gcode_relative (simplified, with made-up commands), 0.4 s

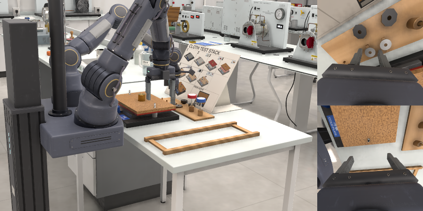R 384 -48 127, 0 0 -100, 100 0 0, 100. L 567 148 30, 0 0 -100, -50 -86 0, 46. Base. Camera -478 -1538 593, 48 83 -28, 87 -49 2

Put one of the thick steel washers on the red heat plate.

T2 G91 G1 X0.4 Y0.0 Z0.4 A0.0 B0.0 C0.0 S23.2
